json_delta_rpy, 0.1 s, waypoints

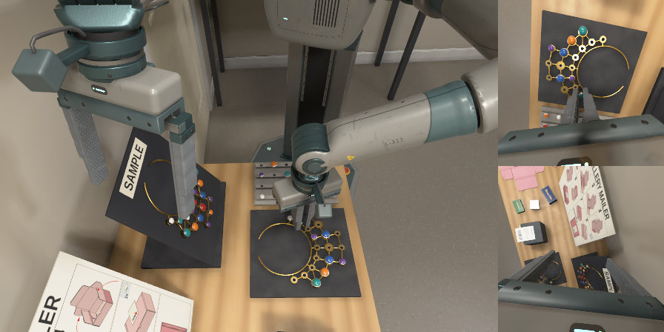R 809 -31 352, 25 0 -97, 0 -100 0, 128. L 598 147 22, 0 0 -100, 67 -74 0, 11. Base. Camera 961 211 697, -55 -28 -79, -40 91 -5

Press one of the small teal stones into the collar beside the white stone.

{"right": {"position": {"x": -0.1, "y": 0.4, "z": -0.1}, "rotation": {"roll": 0.0, "pitch": 0.3, "yaw": 0.0}}, "left": {"position": {"x": -0.3, "y": 0.2, "z": -3.1}, "rotation": {"roll": 0.1, "pitch": -0.2, "yaw": 0.0}, "grip": 0.00}, "base": {"forward": 0.5, "left": 0.5, "turn_left": 0.0}}
